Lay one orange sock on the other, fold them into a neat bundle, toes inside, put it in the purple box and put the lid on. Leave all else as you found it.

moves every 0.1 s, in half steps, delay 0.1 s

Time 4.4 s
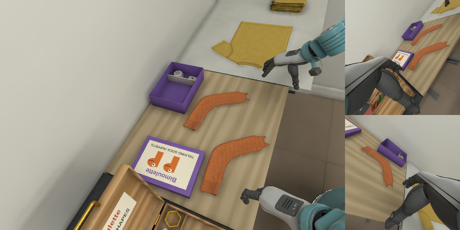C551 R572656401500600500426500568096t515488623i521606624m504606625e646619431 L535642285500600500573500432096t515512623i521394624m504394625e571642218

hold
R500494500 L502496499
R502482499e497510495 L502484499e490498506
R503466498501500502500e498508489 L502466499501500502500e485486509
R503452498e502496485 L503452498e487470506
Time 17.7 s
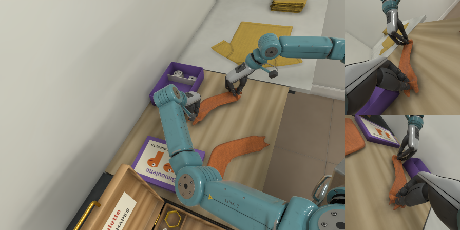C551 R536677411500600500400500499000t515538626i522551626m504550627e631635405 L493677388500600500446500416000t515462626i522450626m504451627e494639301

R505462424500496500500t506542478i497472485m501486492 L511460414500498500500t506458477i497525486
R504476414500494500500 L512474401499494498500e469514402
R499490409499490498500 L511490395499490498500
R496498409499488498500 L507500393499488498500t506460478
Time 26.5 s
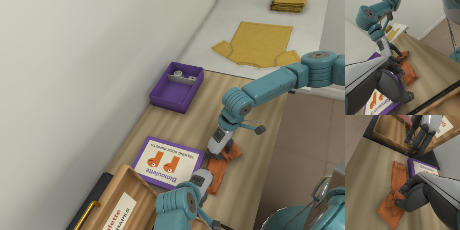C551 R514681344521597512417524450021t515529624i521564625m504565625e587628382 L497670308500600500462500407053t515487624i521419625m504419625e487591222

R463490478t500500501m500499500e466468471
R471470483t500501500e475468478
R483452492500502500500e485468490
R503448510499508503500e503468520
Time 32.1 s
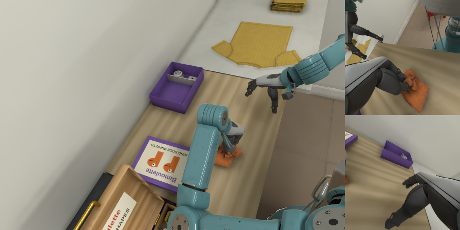C551 R554668388489599492439500579096t515488623i521605624m504606625e638628409 L520678348481597485423475441000t517466625i522451625m504453625e489647280

hold
hold
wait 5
L505500504
L511500510t502466484i497521489m500508495
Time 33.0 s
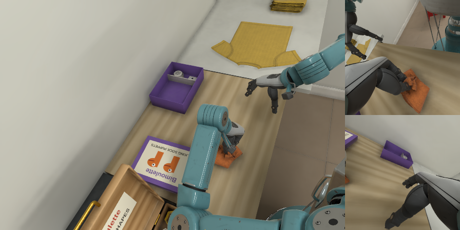C551 R554668388489599492439500579096t515488623i521605624m504606625e638628409 L521679348481597485423475441000t517465625i522451625m504453625e489647279

L522500517t500484494i499504497m500495499
L530500522t499502499i500487501m500484501
L534500526t499508500i500487500m501481502
L537500529t498511500i499485499m502484500
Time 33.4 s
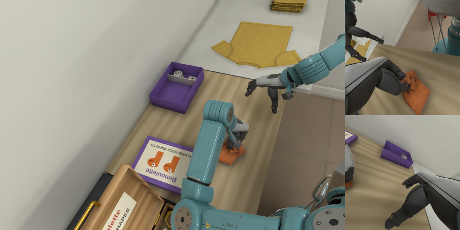C551 R554668388489599492439500579096t515488623i521605624m504606625e638628409 L526679353481597485423475441010t516466624i522441626m503440626e492648285

L538500531t499508500i499491499m501493499
L539496530t500502500i500497500m500499500
L534486526m500501500
L528472523
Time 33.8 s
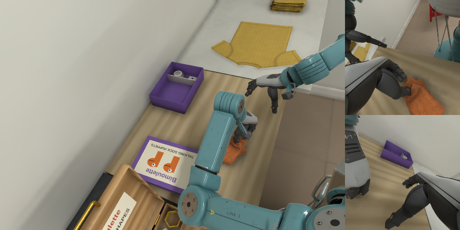C551 R554668388489599492439500579096t515488623i521605624m504606625e638628409 L534677359481597485423475441024t515473624i521433625m504434625e496648294

L511454514500496500500
L491446508501492502500
L463458501503482505500
R498500497 L441478496504472507500
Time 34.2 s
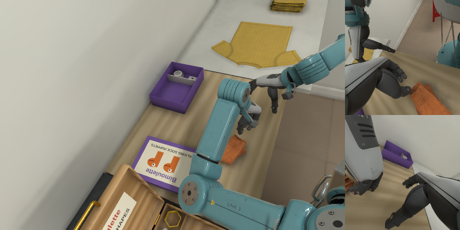C551 R554668388489599492439500579096t515488623i521605624m504606625e638628409 L534669361480597485426475437023t515472624i521434625m504434625e496645298

R492500486500504500500 L426490494504466507500
R483502473500508500500e462504495 L420496492504464507500
R474502453500512500500e436508487 L419498493505462509500
R464500437500514500500 L420498492505464509500
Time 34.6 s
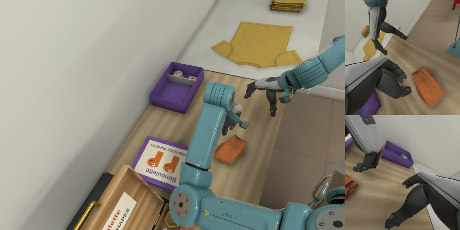C551 R552668384489599492442500581096t515488623i521605624m504606625e634628409 L519667360479596482446474420023t515472624i521434625m504434625e491643291

R460500426500516500500 L420496492505464509500
R458500423500518500500e400516455 L420496492505464509500
R458500423500518500500e400496455 L420496495503464510500
R459500424500518500500e402478454 L420498495503464510500
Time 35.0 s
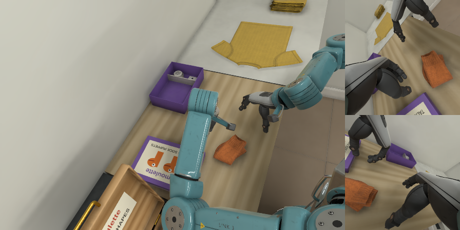C551 R542668366488599494454500589096t515488623i521605624m504606625e609631400 L499666358478596480474474407023t515472624i521434625m504434625e486641283

R459500424500518500500e406468449 L420496492505462509500
R457500425500518500500e412464444 L420496492505462509500
R460500426500518500500e418462438 L420496492506464510500
R462500430500516500500e430474435 L421498494505464511500
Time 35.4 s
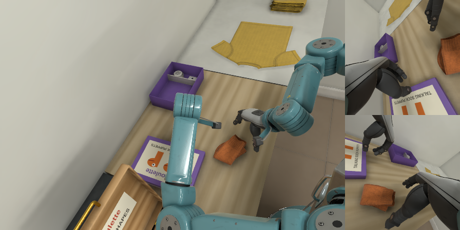C551 R534668352487599495465500594096t515488623i521605624m504606625e594626391 L484665357479595477499477403023t515472624i521434625m504434625e484639279

R469500446500512500500e451492443 L421498494503464510500
R480500463500508500500e471502459 L424496495505466509500
R491500482498504501500 L441496496504474507500
R496500493498502501500 L460498496503482505500
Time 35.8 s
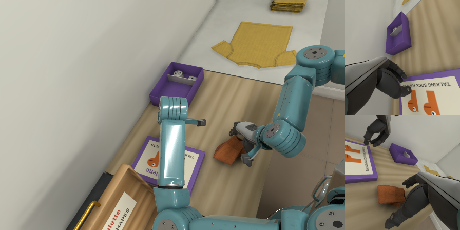C551 R528668342487599496473500596096t515488623i521605624m504606625e582623379 L467664355479594475526481405023t515472624i521434625m504434625e483637277

L480498498
hold
L500500500500500500500
hold
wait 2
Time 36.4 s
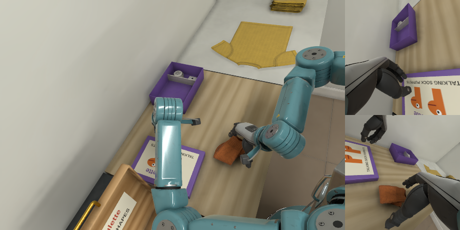C551 R528668342487599496473500596096t515488623i521605624m504606625e582623379 L465664355479594475530482406023t515472624i521434625m504434625e482637277

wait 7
B501497504
B506489516
B513478532
B519469547
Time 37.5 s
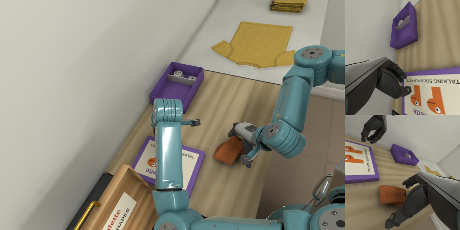C551 R527668342487599496469500595096t515488623i521605624m504606625e580623382 L463664353480594474535482408023t515472624i521434625m504434625e485637275

B524462558
B527457565
B528456567
B526459564
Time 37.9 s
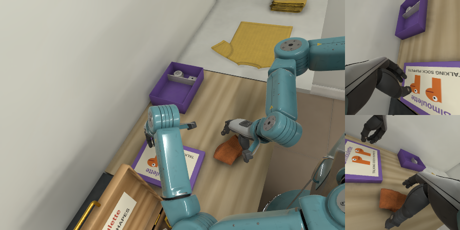C551 R524668346488599493453500588096t515488623i521605624m504606625e571623392 L459664345485594471550482415023t515472624i521434625m504434625e492637273

B523464556
L499500498 B518471545
B512480530
B505491514
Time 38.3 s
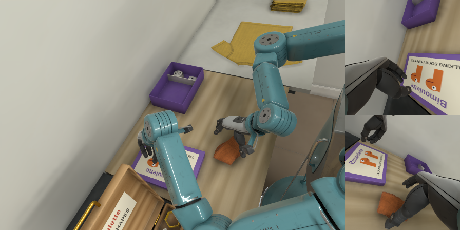C551 R520668348489599491439500579096t515488623i521605624m504606625e557623403 L456664337490594469563482425023t515472624i521434625m504434625e502637271

hold
hold
hold
hold
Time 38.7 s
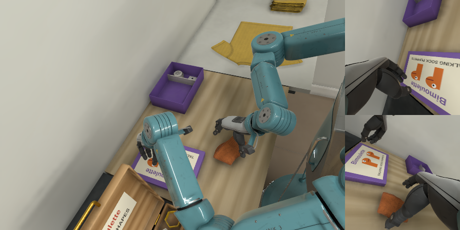C551 R520668348489599491439500579096t515488623i521605624m504606625e557623403 L456664336490594469563482425023t515472624i521434625m504434625e503637270

hold
hold
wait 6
R503512505500502500500
R507526512500506500500
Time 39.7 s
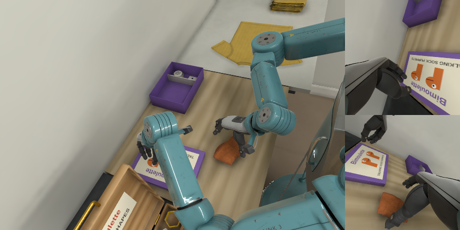C551 R520668348489599491439500579096t515488623i521605624m504606625e557624403 L456664336490594469563482425023t515472624i521434625m504434625e503637271

R509538515500506500500
R509546515500506500500
R506552510
R500552504
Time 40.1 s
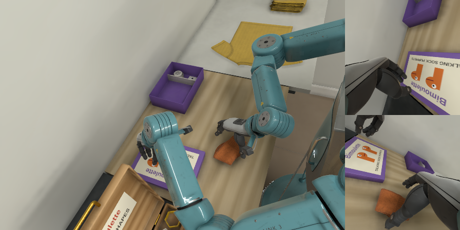C551 R522677351489599492442500582096t515488623i521605624m504606625e559629405 L456664336490594469563482425023t515472624i521434625m504434625e503637271

R500544500e514538496
R500536500e517544494
R500520500e512528497
hold
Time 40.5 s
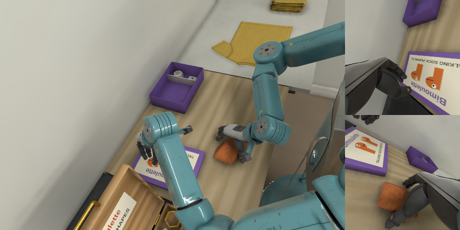C551 R522685351489599492442500582096t515488623i521605624m504606625e561635404 L456664336490594469563482425023t515472624i521434625m504434625e503637271

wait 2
Rm501501500
Rt500508502i500497501m501497500 Lt500503500i500497500m500497500
Rt500514502i500492501m500491500 L496500498501494502500t500508500i500492500m500491500
Rt500516501i500488501m500488500 L491500496502486503500t500514500i500487500m500486500
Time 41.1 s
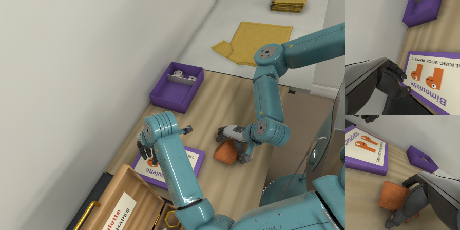C551 R522686351489599492442500582096t515491624i521603625m504605625e562636404 L456664336490594469564482425026t515474624i521432625m504433625e503637271

Rt500512500i500491500m500488500 L485500495501476506500t500517500i500483500m500483500
R500502500t500510499i500495498m500488500 L480500494500470507500t500518500i500482500m500483500
Rt500511500i500494499m500488500 L477500493501466509500t500518500i500483500m500483500
Rt500507500i500490500m500488500 L477500493503464510500
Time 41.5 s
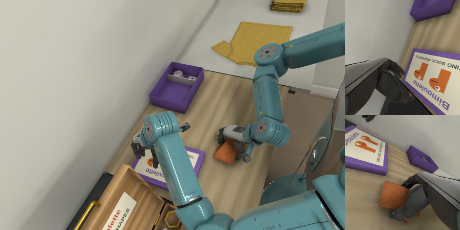C551 R522686351489599492442500582068t515508624i521591625m504591625e562636404 L453664335492594468577485438066t515493625i521412626m504412625e503638273

Rt500506500i500488500m500488500 L476500491503464510500
Ri500489500m500494500 L476500491501464509500
Rt500503500i500495500m500495500 L477500493501464509500
Rt500503500i500496500m500496500 L477500493501464509500
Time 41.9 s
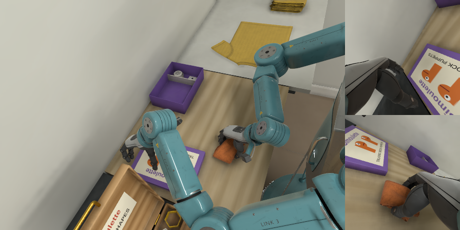C551 R522686351489599492442500582049t515515624i521578626m504580625e562636404 L448664333494594468592492461084t515503625i521404626m504404625e502638277

Rt500505500i500496500m500498500 L477500493502464508500
Rt501520497i500486498m500493499 L478500490502466508500
Rt503532491i500478494m500489497 L482500494502474508500
Rt502526492m500488498 L488500496501484506500
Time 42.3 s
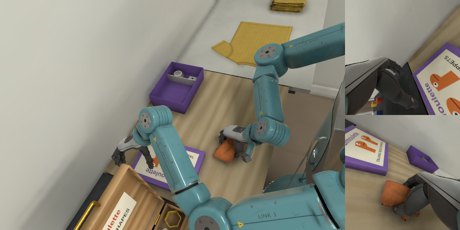C551 R522686351489599492442500582030t515526623i521569625m505575624e562636404 L443664331497595468599498485084t515503625i521404626m504404625e502638282

R500498500t501510497i500491498 L495500499499492503500
R500492500t500497502i500499501m500498501
R499476503t499490504i500502502m500502502
R495458508m500501502
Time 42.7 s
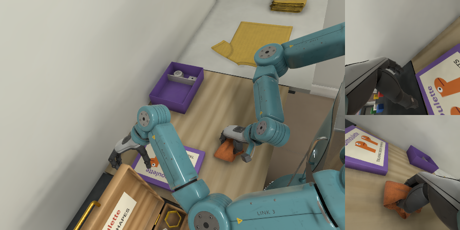C551 R522685351489599492442500582011t516537621i521561623m505566623e562636404 L442664331497595468600500491084t515503625i521404626m504404625e502638283

R483446522t500495502i500500501m500499501
R473442540t500499500
R465448561500494500500t500501500i500498500e497446556
R461456575500488500500e500418577
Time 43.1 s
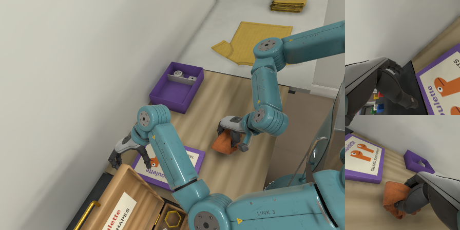C551 R519675356489599492442500582020t515529624i521563625m505566625e561631408 L442664331497595468600500491084t515503625i521404626m504404625e502638283

R461466589500480500500t500500501e515416589
R462472596500474500500t500499500i499500500e534440594
R464476599500472500500e548462590
R463478600500472500500m500499500e555482583
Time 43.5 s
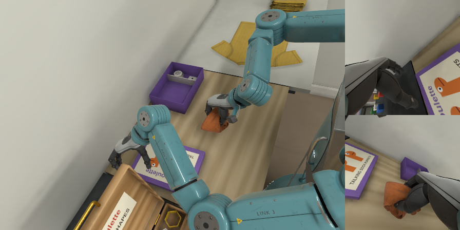C551 R511667374490599490432500573019t515529624i521562625m505566625e564616426 L442664331497595468600500491084t515503625i521404626m504404625e502638283

R463478600500472500500
R463478600500472500500i501500500
R463476597500472500500
R466478594501472502500
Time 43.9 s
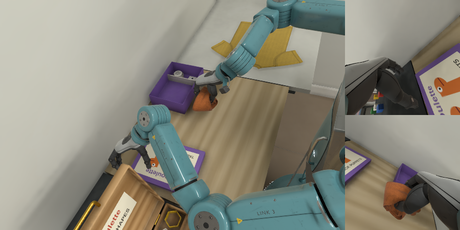C551 R502662397493599488417500555020t515529624i521562625m505565625e578612444 L442664331497595468600500491084t515503625i521404626m504404625e502638283

R473484575501478502500
R482488551500486500500
R491494524
R497498507501498502500
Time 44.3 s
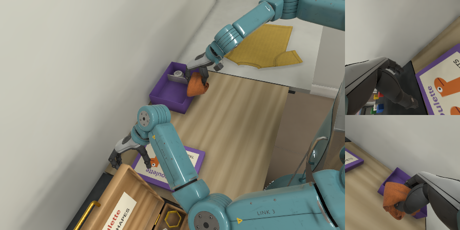C551 R498658411494599487410500543020t515529624i521562625m505565625e583610449 L442664331497595468600500491084t515503625i521404626m504404625e502638283

hold
R500502500500500500500
hold
hold
